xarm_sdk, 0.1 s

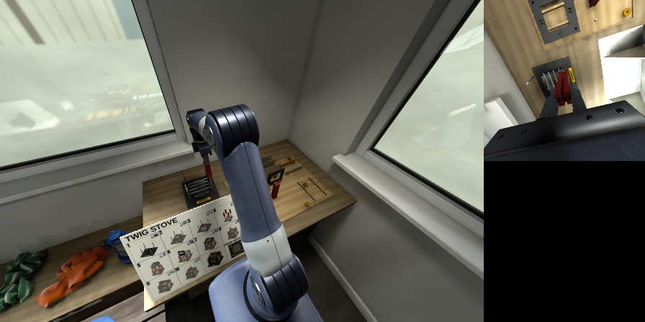R 599 30 280, 0 0 -100, -100 1 0, 24. Base. Camera 16 118 813, 66 -31 -69, -43 -90 0
arm.set_servo_cartesian([599.0, 30.2, 279.7, 179.7, -0.2, -90.7])
arm.set_gripper_position(184)
base.move(0.0, 0.0, 0.0)

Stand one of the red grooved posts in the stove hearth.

arm.set_servo_cartesian([599.5, 28.0, 274.9, 180.3, 0.0, -90.7])
arm.set_gripper_position(0)
